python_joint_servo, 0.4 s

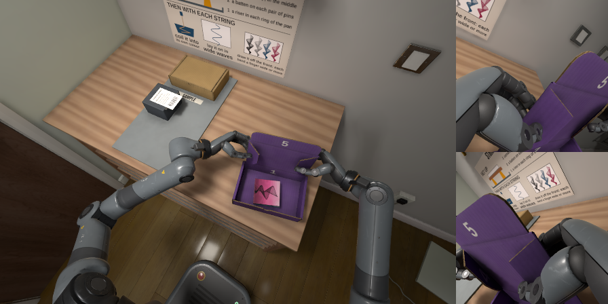R joints 54 33 -23 72 109 -67 22, 662 -18 1003, -47 82 -34, 87 49 -2, 22, tips 17 29 123, 25 66 124, 6 69 124, -14 65 121. L joints 18 50 -13 120 65 -41 75, 613 131 1003, 14 -93 -34, -99 -16 3, 10, tips 17 -38 121, 25 -64 123, 6 -65 123, -14 -64 121. Torso joints 563. Base. Camera 321 5 1636, 36 27 -89, 55 -84 -3
right.servo_j([0.937, 0.580, -0.395, 1.254, 1.903, -1.163, 0.387])
right.gripper.move(0.022)
right.move_thumb(0.017, 0.029, 0.123)
right.move_index(0.025, 0.066, 0.124)
right.move_middle(0.006, 0.069, 0.124)
right.move_ring(-0.014, 0.065, 0.121)
left.servo_j([0.310, 0.877, -0.222, 2.096, 1.127, -0.713, 1.305])
left.gripper.move(0.010)
left.move_thumb(0.017, -0.038, 0.121)
left.move_index(0.025, -0.064, 0.123)
left.move_middle(0.006, -0.065, 0.123)
left.move_ring(-0.014, -0.064, 0.121)
torso.move(0.563)
base.move(0.000, 0.000, 0.000)

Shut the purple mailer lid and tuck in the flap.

right.servo_j([0.934, 0.582, -0.396, 1.263, 1.900, -1.157, 0.393])
right.gripper.move(0.000)
right.move_thumb(0.018, 0.040, 0.121)
right.move_index(0.025, 0.061, 0.123)
right.move_middle(0.006, 0.065, 0.123)
right.move_ring(-0.014, 0.063, 0.121)
left.servo_j([0.312, 0.872, -0.227, 2.099, 1.112, -0.715, 1.316])
left.gripper.move(0.000)
left.move_thumb(0.019, -0.054, 0.115)
left.move_index(0.024, -0.051, 0.120)
left.move_middle(0.006, -0.059, 0.122)
left.move_ring(-0.014, -0.061, 0.121)
